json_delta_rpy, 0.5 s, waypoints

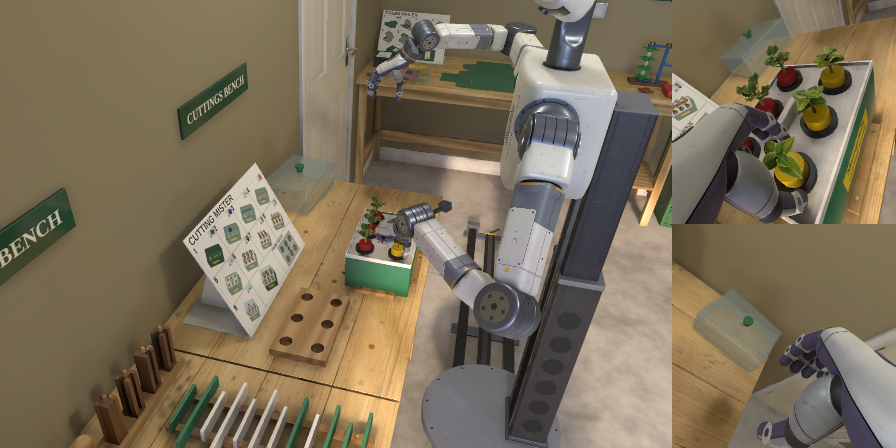R 500 -383 1181, 0 0 -100, 100 0 0, 65, tips 15 7 125, 21 87 125, 4 87 125, -12 88 122, -27 88 109. L 359 80 931, -7 -23 -97, -71 70 -11, 49, tips 15 -15 125, 24 -78 126, 6 -79 126, -10 -41 64, -22 -40 56. Base. Camera 227 1280 1771, 21 -81 -54, -96 -26 2

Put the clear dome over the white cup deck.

{"right": {"thumb": {"thumb_x": 0.1, "thumb_y": -0.3, "thumb_z": 0.0}, "index": {"index_x": 0.0, "index_y": 0.1, "index_z": 0.0}, "middle": {"middle_x": 0.0, "middle_y": 0.1, "middle_z": 0.0}, "ring": {"ring_x": 0.0, "ring_y": -0.2, "ring_z": 0.0}, "little": {"little_x": -0.4, "little_y": 1.7, "little_z": 0.0}}, "left": {"position": {"x": -0.1, "y": -0.1, "z": 17.7}, "grip": 0.68, "thumb": {"thumb_x": 0.0, "thumb_y": 8.4, "thumb_z": -0.1}, "index": {"index_x": -0.1, "index_y": -8.8, "index_z": -0.1}, "middle": {"middle_x": 0.0, "middle_y": -8.2, "middle_z": -0.1}, "ring": {"ring_x": 0.0, "ring_y": -0.1, "ring_z": 1.9}, "little": {"little_x": 1.0, "little_y": 0.1, "little_z": 2.7}}, "base": {"forward": 0.0, "left": -0.1, "turn_left": 0.0}}
